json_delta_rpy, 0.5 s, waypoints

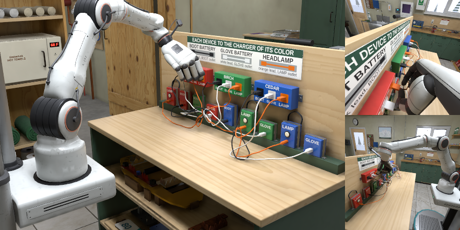R 735 196 201, 45 6 -89, -4 -100 -9, 4, tips 25 48 155, 25 85 157, 9 62 105, -14 57 93, -31 55 85. Base. Camera -312 -1111 570, 55 78 -30, 81 -58 -2

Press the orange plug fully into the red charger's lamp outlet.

{"arm": {"position": {"x": -20.0, "y": 1.8, "z": 24.9}, "grip": 0.02, "thumb": {"thumb_x": 0.0, "thumb_y": 1.6, "thumb_z": 0.1}, "index": {"index_x": -0.1, "index_y": -0.1, "index_z": -0.3}, "middle": {"middle_x": -0.1, "middle_y": 0.3, "middle_z": 0.4}, "ring": {"ring_x": -0.1, "ring_y": 0.1, "ring_z": 0.0}, "little": {"little_x": 0.3, "little_y": 0.0, "little_z": 0.2}}, "base": {"forward": 0.2, "left": 0.0, "turn_left": 0.0}}
